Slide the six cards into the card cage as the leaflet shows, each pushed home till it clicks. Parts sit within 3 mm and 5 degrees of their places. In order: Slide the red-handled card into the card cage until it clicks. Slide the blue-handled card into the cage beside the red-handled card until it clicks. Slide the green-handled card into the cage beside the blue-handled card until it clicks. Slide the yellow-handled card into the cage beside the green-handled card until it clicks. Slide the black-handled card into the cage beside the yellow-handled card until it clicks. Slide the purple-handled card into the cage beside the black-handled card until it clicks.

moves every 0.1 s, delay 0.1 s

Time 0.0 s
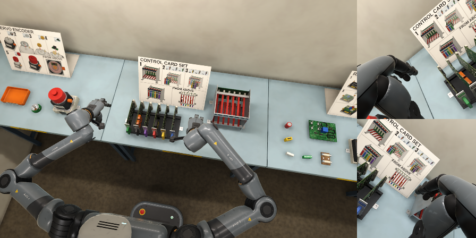C568 R518760343500600500518500598096t517487622i529606624m506607625r482607621e576729257 L411758362500600500482500402096t517513622i529394623m506393625r482393621e339736282

hold
B497500505
B490500518
B480499536
R497498497 L497498496 B471499553
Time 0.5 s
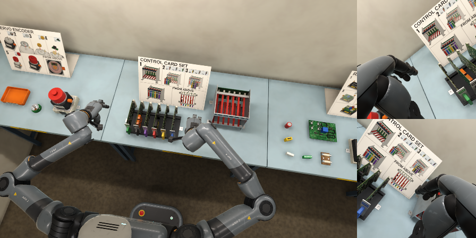C568 R514760343500600500515500599096t517487622i529606624m506607625r482607621e575729258 L407758358499600500485500401096t517513622i529394623m506393625r482393621e338736279

L495498494 B464498563
R496497496 L496498495 B461498567
B462498567
B466498560
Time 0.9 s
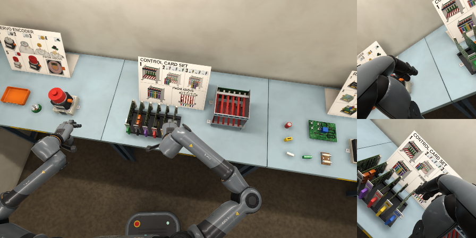C568 R486759335500600500496500600096t517487622i529606623m506607625r482607621e565729265 L378758330500600500504500400096t517513622i529394623m506393625r482393621e327736243

B472498549
L502501503 B480499533
R502501502 L501501503 B490499514
L502501504 B498500507
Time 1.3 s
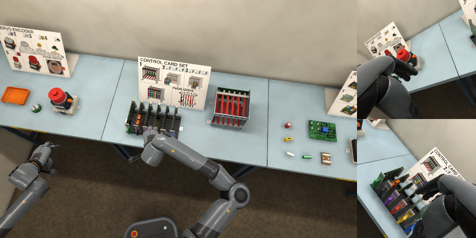C568 R469759328500600500482500598096t517487622i529606623m506607625r482607621e554729269 L363758308500600500517500402096t517513622i529394623m506393625r482393621e323736210

B501500516
L501501503 B501500535
R498500500 B500500553
L495500495 B500500565
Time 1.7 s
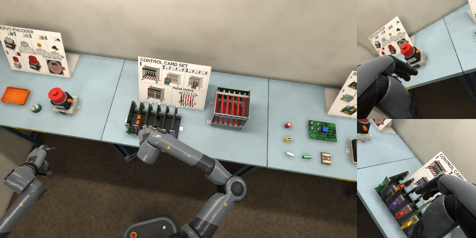C568 R461760330500600500476500597096t517487622i529606623m506607625r482607621e551729273 L357758304499600499524500403096t517513622i529394623m506393625r482393621e322736204

R496498496 B500500570
B500500570
B500500566
B500500558
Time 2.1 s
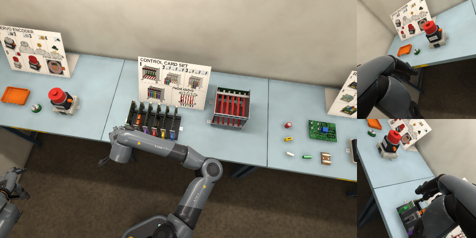C568 R430760328500600500457500590096t517487622i529606623m506607625r482607621e531729291 L333758280500600500543500410096t517513622i529394623m506393625r482393621e322736177

B500500547
B500500533
L501499500 B500500516
R502500501 L502499502
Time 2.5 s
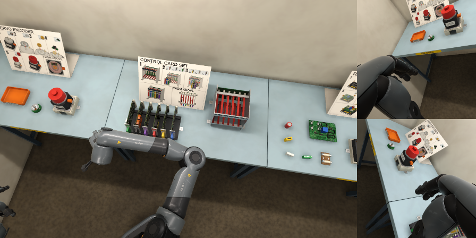C568 R412760324500600500445500584096t517487622i529606623m506607625r482607621e515729302 L322758264500600500554500416096t517513622i529394623m506393625r482393621e324736158

hold
hold
R501500500
hold
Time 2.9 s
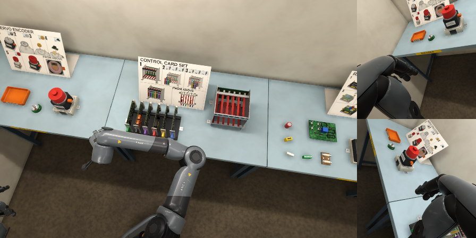C568 R413760324500600500446500584096t517487622i529606623m506607625r482607621e514729302 L323758265500600500554500416096t517513622i529394623m506393625r482393621e325736157

hold
L500500500
hold
hold
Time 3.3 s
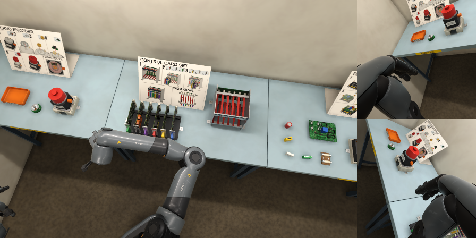C568 R413760324500600500446500584096t517487622i529606623m506607625r482607621e515729302 L323758265500600500554500416096t517513622i529394623m506393625r482393621e324736158

hold
R500502499 L500503499
R500509499e500509500 L500509499e500509500
R500517500e500518500 L500517500e500518501
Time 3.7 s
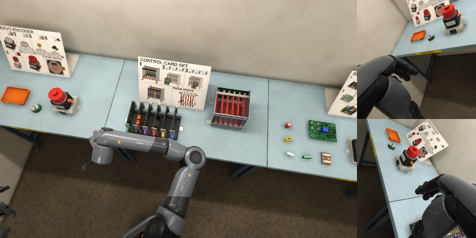C568 R413761324500600500446500584096t517487622i529606623m506607625r482607621e515729302 L323759265500600500554500416096t517513622i529394623m506393625r482393621e325736157

R500524501e500522500 L500523501e500522500
R500526501e501522500 L500526501e500522499
R500524500e500523500 L500525500e500523499
R500522499e500523500 L500523499e500523500
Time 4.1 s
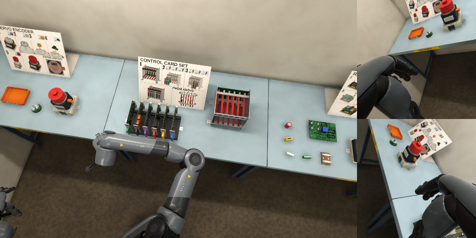C568 R413771324500600500445500584096t517487622i529606623m506607625r482607621e515738302 L323769265500600500554500416096t517513622i529394623m506393625r482393621e325745157

R500522500e500523500 L500522499e500523500
R500522500e500523500 L500522500e500523500
R500520500e500521500 L500520500e500521500
R500515500e499519500 L500515500e499519501
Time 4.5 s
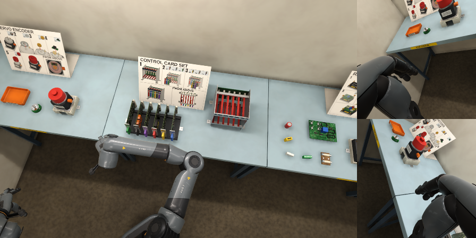C568 R413781324500600500445500584096t517487622i529606623m506607625r482607621e515748302 L323779265500600500554500416096t517513622i529394623m506393625r482393621e325755157

R500507500e499511500 L500507500e499510501
Le500504501
hold
hold
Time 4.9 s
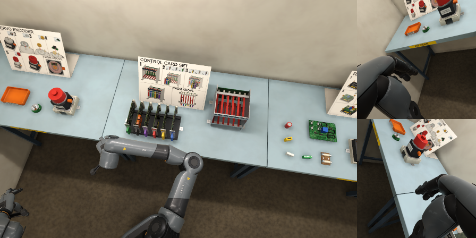C568 R413784324500600500446500584096t517487622i529606623m506607625r482607621e514753302 L323782265500600500554500416096t517513622i529394623m506393625r482393621e325760158

hold
R500502497495502501500t500501501i500499501m500498500r500498500
R499503494489505503500t500507502i499493501m500493500r501493500
R498503490482508504500t500511502i499489501m500488500r501488500
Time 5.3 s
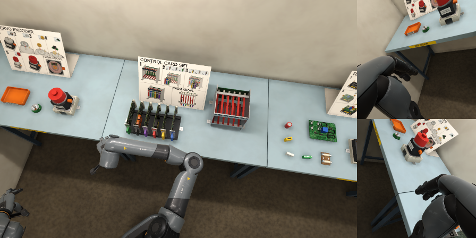C568 R413784323499600495447504585096t517488622i529605624m506606625r482606621e514753302 L323782265500600500554500416096t517513622i529394623m506393625r482393621e325760158

R498502488477509505500t500514501i499486501m500488500r501488500
R497501487475510505500t500513500i499488500m500488500r501488500
R497501486474511505500t500510500i499488500m500488500r501488500
R497499485474510505500t500511500i499489500m500488500r501488500
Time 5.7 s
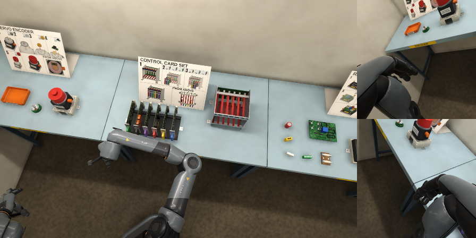C568 R411785317489592463459530586069t517504624i527589625m506591625r483591621e513757302 L323782265500600500554500416096t517513622i529394623m506393625r482393621e325760158

R498497485474509504500t500513500i499488500m500488500r501488500
R497495485474509503500t500505500i500498500m500499500r500495500
R497495485473508503500t501522497i499489499m500495499r500495500
R498494485472507503500t500501500i500497500m500496500r500497500
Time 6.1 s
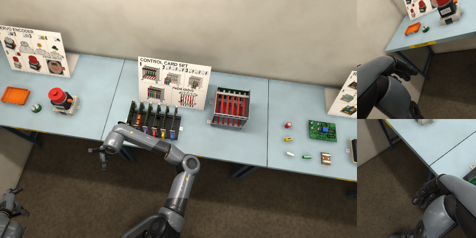C568 R410782309476570433468560573048t517515624i526579625m506581625r485579621e512762302 L323782265500600500554500416096t517513622i529394623m506393625r482393621e325760158

R499493486472507502500t500502500
R500492486473506501500t500501500i500498500m500499500r500498500
R500492486472505501500t500498500i500501500m500498500
R500491487472504501500
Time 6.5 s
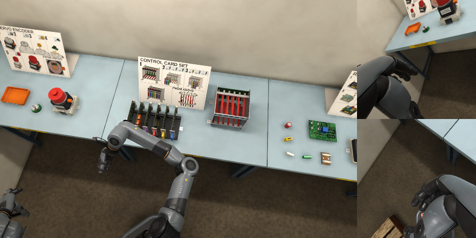C568 R409778302467536413471584546037t517521623i526573625m506577624r485576621e510769300 L323782265500600500554500416096t517513622i529394623m506393625r482393621e325760158

R501491488472503500500e495522494
R502492489472502500500
R503492489471501500500
R504491491472500500500
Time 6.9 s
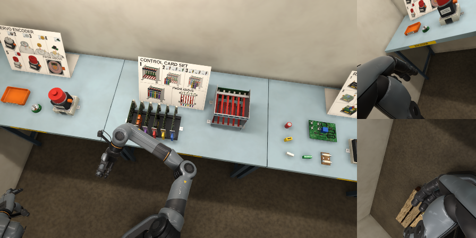C568 R409773296462497407472596508039t517519623i526575625m506575624r485575621e509778298 L323782265500600500554500416096t517513622i529394623m506393625r482393621e325761158

R505492492472499499500
R505492493472498499500
R505493495472497500500
R506493496471496500500
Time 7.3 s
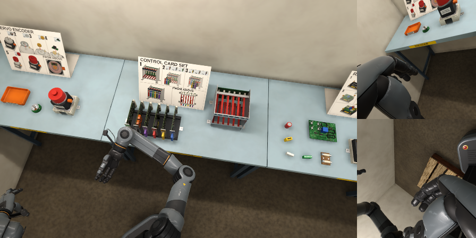C568 R411768293463459417473591467039t517519623i526575625m506575624r485575621e507786293 L323782265500600500554500416096t517513622i529394623m506393625r482393621e324760158

R508494497472495500500
R508495499472495500500
R509495501472494500500
R510497502472493501500
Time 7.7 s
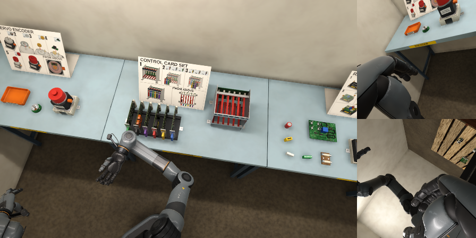C568 R415764294468427439477568431039t517519623i526575625m506575624r485575621e506795287 L323782265500600500554500416096t517513622i529394623m506393625r482393621e324760158

R510498503473493502500
R510499505473492502500
R511500507473491503500
R511502508473491504500
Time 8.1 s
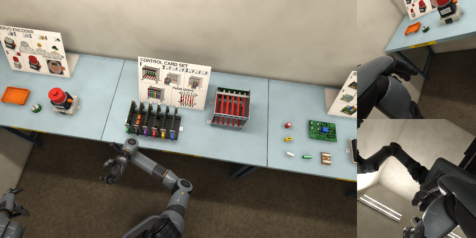C568 R420763297475408471486534407039t517519623i526575625m506575624r485575621e505803279 L323782265500600500554500416096t517513622i529394623m506393625r482393621e324760158

R512504509474491505500
R512506511474491505500
R513508512474490506500e499512480
R513509512475490508500e498511481
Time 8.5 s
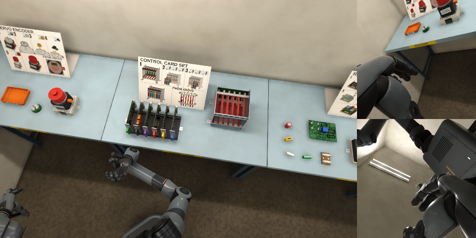C568 R425764302483402506498494400039t517519623i526575625m506575624r485575621e504810270 L323782265500600500554500416096t517513622i529394623m506393625r482393621e324760158

R514511513475490509500
R514514514475490509500
R514515515475490510500
R514517516476490512500
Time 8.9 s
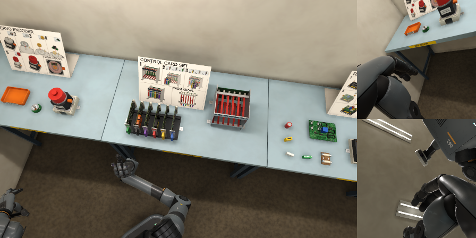C568 R432770310492409541516458411039t517519623i526575625m506575624r485575621e503815261 L323782265500600500554500416096t517513622i529394623m506393625r482393621e324760158

R515519516477490514500
R515521516477491514500
R516522516478492515500
R516523516479492517500e496504483
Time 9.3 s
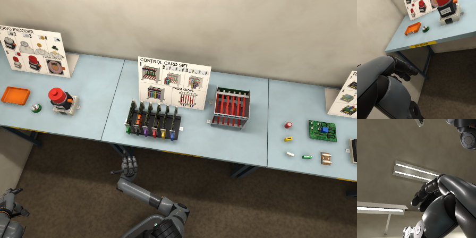C568 R438779318501428569539436434039t517519623i526575625m506575624r485575621e501819252 L323782265500600500554500416096t517513622i529394623m506393625r482393621e324760158

R516524517479492518500
R516525518480493519500
R517526518481494521500
R518526518483494522500
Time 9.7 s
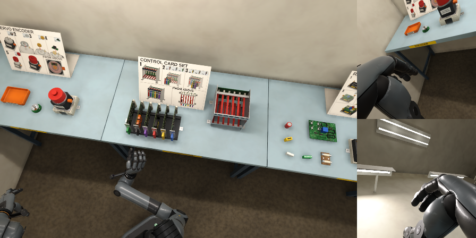C568 R446791326508453588564435459039t517519623i526575625m506575624r485575621e499821244 L323782265500600500554500416096t517513622i529394623m506393625r482393621e325760158

R518525518484495523500
R518524519486496524500e493502492
R519524519487497525500e499500501
R519522520489498526500e502499507
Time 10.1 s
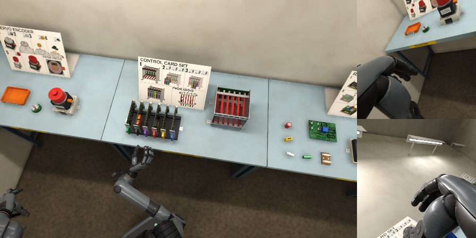C568 R454803335513478597586455478039t517519623i526575625m506575624r485575621e496822239 L323782265500600500554500416096t517513622i529394623m506393625r482393621e325760158

R519519520491498526500e499500504
R517516517493499524500e498500502
R513512513495500521500e503498507
R509508509497500515500e504498508
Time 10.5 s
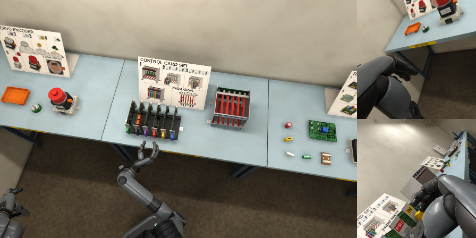C568 R462812342516495599598487483039t517519623i526575625m506575624r485575621e496822241 L323782265500600500554500416096t517513622i529394623m506393625r482393621e325760158

R507505506498500510500e501500503
R504503503498500505500
hold
R500500500500500500500
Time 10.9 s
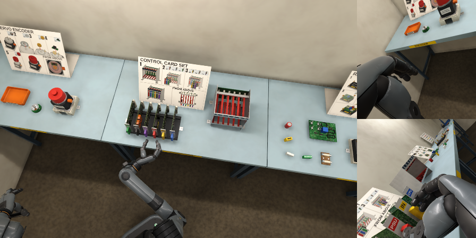C568 R464814345516500599599500484039t517519623i526575625m506575624r485575621e497821243 L323782265500600500554500416096t517513622i529394623m506393625r482393621e325760158

hold
Rt500502500i500497500m500497500r500497500
R501505503t500505500i500495500m500495500r500495500
R502511506r500495500
R502515509t500504500i500495500m500495500r500495500
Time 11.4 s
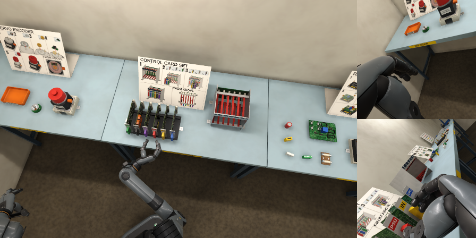C568 R465815345516500599599500484036t517520623i526573625m506572624r485573621e497821243 L323782265500600500554500416096t517513622i529394623m506393625r482393621e325760158

R502515511t500504500i500495500m500495500r500495500
R503511513i500495500m500495500r500495500
R503507514t500504500i500495500m500495500r500494500
R503504514t500504500i500495500m500495500r500494500
